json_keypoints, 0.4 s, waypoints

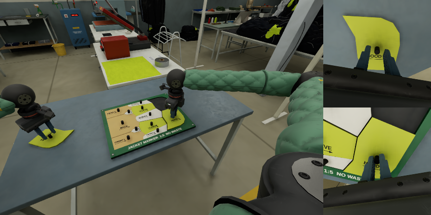R 585 -371 28, 0 0 -100, 48 -88 0, 12. L 755 198 27, 0 0 -100, -57 82 0, 30. Base. Camera 136 -44 528, 67 -38 -63, -49 -87 0
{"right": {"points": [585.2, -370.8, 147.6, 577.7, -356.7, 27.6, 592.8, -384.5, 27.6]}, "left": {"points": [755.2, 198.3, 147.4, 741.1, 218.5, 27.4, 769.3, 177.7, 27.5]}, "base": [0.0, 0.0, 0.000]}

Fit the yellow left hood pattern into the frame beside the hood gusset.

{"right": {"points": [583.6, -370.7, 142.8, 578.9, -361.7, 22.8, 588.5, -379.3, 22.8]}, "left": {"points": [754.8, 198.5, 137.2, 740.8, 218.7, 17.2, 769.0, 178.0, 17.3]}}
